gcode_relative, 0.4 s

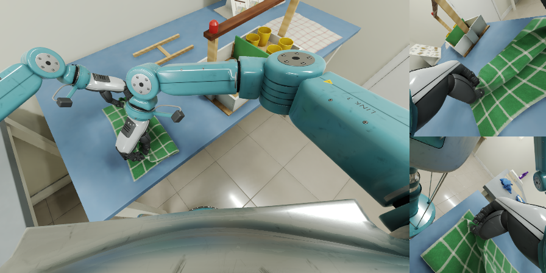R 340 162 51, 0 0 -100, -67 74 0, 0, tips 17 41 123, 21 55 124, 4 56 124. L 535 250 43, 0 1 -100, -42 91 1, 0, tips 16 -42 122, 21 -56 124, 4 -54 123. Base. Camera 144 -5 493, 47 -4 -88, -8 -100 0

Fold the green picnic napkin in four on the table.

T1 G91 G1 X-7.9 Y13.6 Z-21.5 A-0.1 B-0.3 C3.8 S0.0
T2 G91 G1 X-6.6 Y10.9 Z-17.8 A-0.4 B-0.1 C-3.2 S0.0
